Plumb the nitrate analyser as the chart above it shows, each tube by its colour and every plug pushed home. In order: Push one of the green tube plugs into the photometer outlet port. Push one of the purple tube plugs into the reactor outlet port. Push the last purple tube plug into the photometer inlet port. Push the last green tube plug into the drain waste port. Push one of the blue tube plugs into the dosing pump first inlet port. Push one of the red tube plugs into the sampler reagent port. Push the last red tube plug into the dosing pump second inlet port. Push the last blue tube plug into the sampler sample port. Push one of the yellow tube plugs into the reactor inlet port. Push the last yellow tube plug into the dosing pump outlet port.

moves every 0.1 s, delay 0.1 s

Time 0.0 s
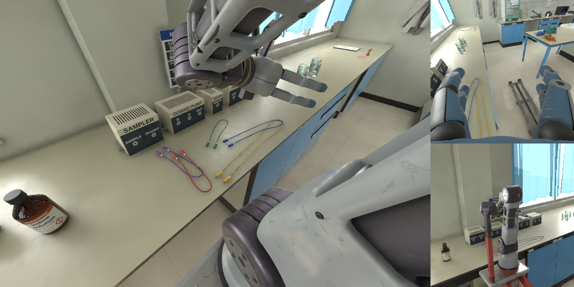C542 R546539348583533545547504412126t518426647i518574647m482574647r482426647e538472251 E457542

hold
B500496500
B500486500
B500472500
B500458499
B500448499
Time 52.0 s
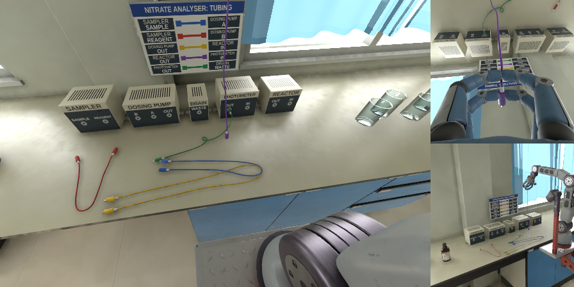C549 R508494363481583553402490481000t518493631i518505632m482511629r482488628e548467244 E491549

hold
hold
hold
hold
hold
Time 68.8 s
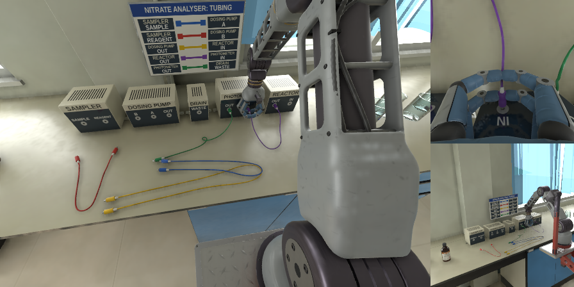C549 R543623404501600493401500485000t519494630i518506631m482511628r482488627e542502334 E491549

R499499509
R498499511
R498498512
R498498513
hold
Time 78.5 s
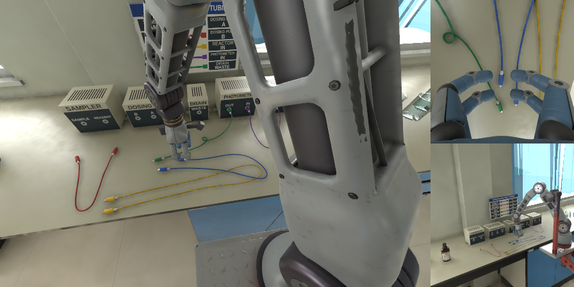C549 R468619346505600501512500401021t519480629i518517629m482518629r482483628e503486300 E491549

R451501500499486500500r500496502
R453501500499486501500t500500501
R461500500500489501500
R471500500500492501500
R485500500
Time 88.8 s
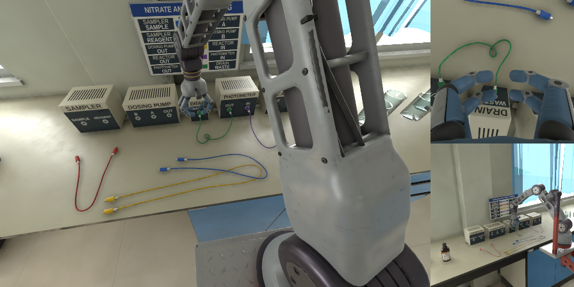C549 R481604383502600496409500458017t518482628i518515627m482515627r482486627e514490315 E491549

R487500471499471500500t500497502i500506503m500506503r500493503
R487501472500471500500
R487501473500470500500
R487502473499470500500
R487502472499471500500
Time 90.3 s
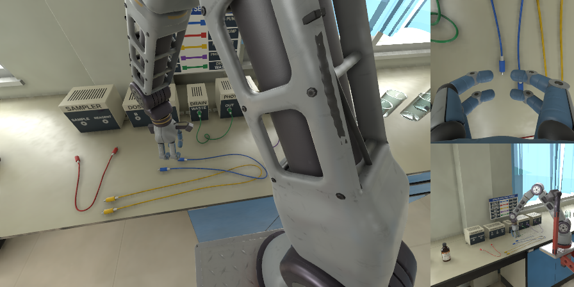C549 R462619347505600500498500400025t518479630i518521630m482521630r482479630e501487300 E491549

hold
R501501500t500503500i500499500m500499500r500501500
R507506500499500500500i500498500m500498500r500502500
R513511500497500500500t500507497i500491496m500491496r500509496
R518515500496500501500t500501500i500498500m500498500r500502500
R519517500496500501500t500503499i500494498m500494498r500506498
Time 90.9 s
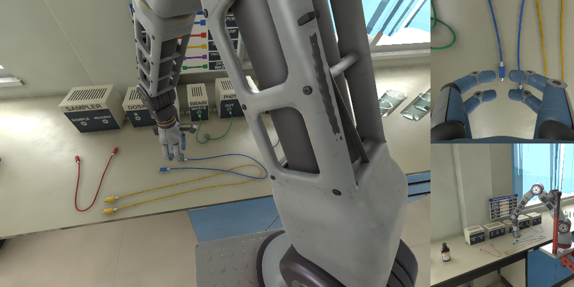C549 R467623347505600497498497400015t518485629i518515628m482515628r482484628e502488303 E491549

R516518500496501500500t500498502i500503502m500503502r500498502
R511517500497501500500t500498501
R507516500498500500500i500503502
R504514500t500502500i500499501m500499501r500501501
R501512500t500506500i500495500m500496500r500504500
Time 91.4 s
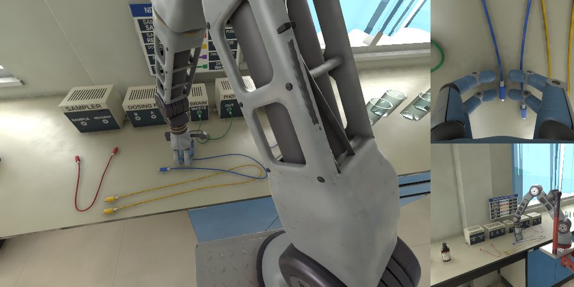C549 R473632347504600492497492400018t518483630i518517631m482517630r482483630e501492309 E491549

R500510499i500495500m500495500r500505500
R500506500t500504500i500495500m500495500r500505500
Rt500503500i500495500m500500501r500499501
Rt500503500i500495500m500501500
Rt500503500i500495500
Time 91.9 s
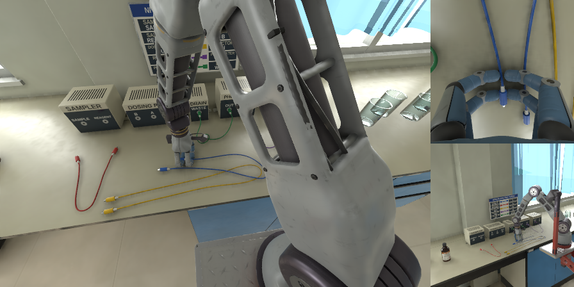C549 R473634347504600492497493400004t518490631i518510631m482514631r482487629e501494311 E491549

Rt500504500i500495500r500498502
Ri500495500
Rt500504500i500494499
Rt500504497i500492495m500492497r500505499
Rt500514489i500478482m500478486r500520488
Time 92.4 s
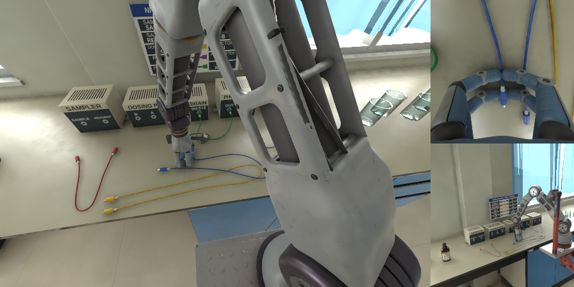C549 R473634347504600492497493400000t518492631i518507632m482514630r482487629e501494310 E491549

Rt500522480i500468468m500468473r500530476
Rt500524478i500466464m500467469r500532472
Ri500466465m500467471r500532473
Rm500468473r500532474
Rt500523480i500467466
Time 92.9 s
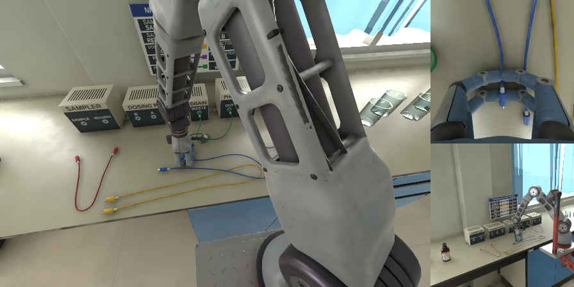C549 R473635347504600493497493400000t518494629i518505630m482512628r482489627e501494311 E491549

R500498499
R500494499
R500487499501500500500i500466466
R500481500503500500500
R500472501503500500500
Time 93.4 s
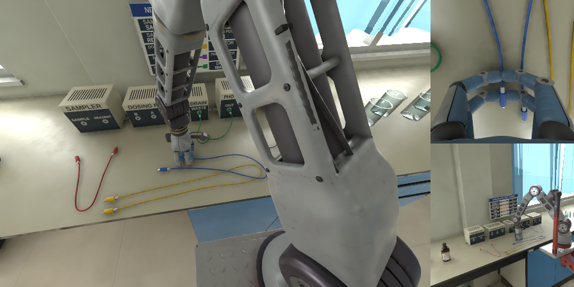C549 R473630346504600494497494400000t518494629i518506630m482512628r482489627e503490307 E491549

R500467501503500500500
R500468500504500500500
R500474500503500499500
R500485500502500499500
hold
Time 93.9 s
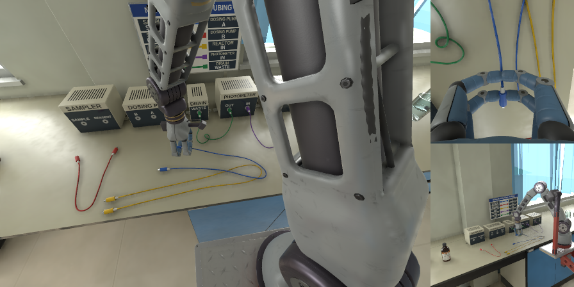C549 R473616347505600500497500400000t518494629i518505630m482512628r482489627e508483298 E491549

R500500500
hold
R499499500500501500500
R495494503500506500500
R489488507500512500500
R482486511500518500500
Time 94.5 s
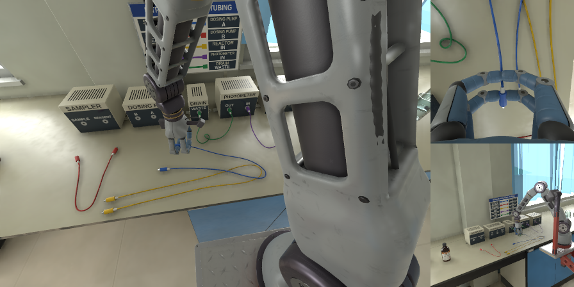C549 R471613348505600500489500401000t518494629i518505630m482512628r482489627e508483298 E491549

R477487514500524500500
R474492516500527500500
R473498517500528500500
R473503517500529500500
R473505517500529500500
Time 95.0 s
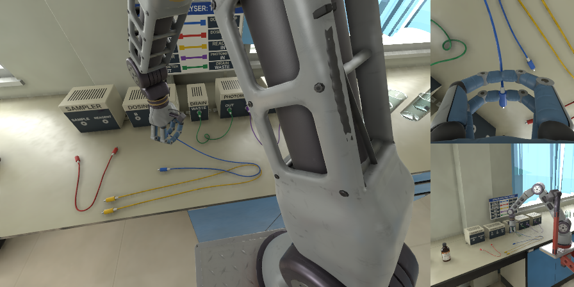C549 R457610356504600497444500417000t518494629i518505630m482512628r482489627e502488303 E491549

R473506517500529500500
R473506516500529500500
R473506517501529500500
R474507519501529500500
R474511523500527500500
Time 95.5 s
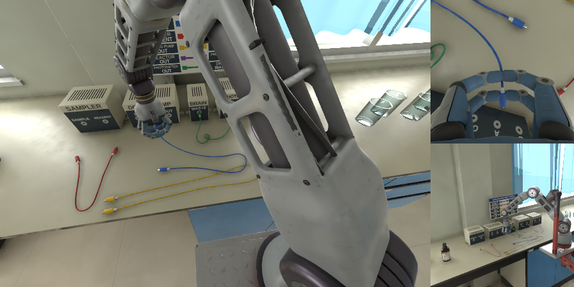C549 R443613366502600496409500457000t518494629i518505630m482512628r482489627e493498310 E491549

R475514526500524500500
R480516528500518500500
R487516527501511500500
R493515524501505500500
R495512519
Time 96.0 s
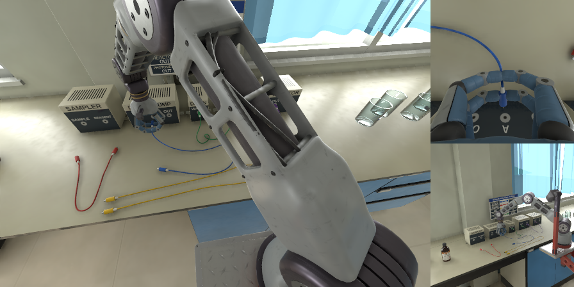C549 R434620379501600495401500485000t518494629i518505630m482512628r482489627e487512320 E491549

R498507511
R500502504500500501500
hold
R500500500
hold
